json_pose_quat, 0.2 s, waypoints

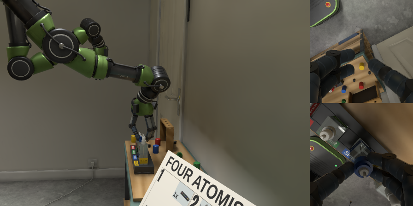R 589 -39 942, 2 -2 -100, 74 -67 3, 16, tips 0 -17 145, 12 16 146, -12 17 147. L 424 341 1141, 0 0 -100, 58 82 0, 17, tips 0 18 145, 12 -17 147, -12 -16 146. Base. Camera 466 -1089 1251, 16 97 -16, 99 -15 3
{"right": {"position": [0.589, -0.039, 0.942], "rotation": [0.013, 0.913, 0.407, 0.004], "gripper": 0.016, "thumb": [0.000, -0.017, 0.145], "index": [0.012, 0.016, 0.146], "middle": [-0.012, 0.017, 0.147]}, "left": {"position": [0.424, 0.341, 1.141], "rotation": [0.001, 0.302, 0.953, 0.002], "gripper": 0.017, "thumb": [0.000, 0.018, 0.145], "index": [0.012, -0.017, 0.147], "middle": [-0.012, -0.016, 0.146]}, "base": [0.000, 0.000, 0.000]}

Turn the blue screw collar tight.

{"right": {"position": [0.589, -0.038, 0.942], "rotation": [0.004, 0.990, 0.140, 0.011], "gripper": 0.001, "thumb": [0.000, -0.008, 0.142], "index": [0.012, 0.009, 0.144], "middle": [-0.012, 0.008, 0.144]}, "left": {"thumb": [0.000, 0.017, 0.145]}}
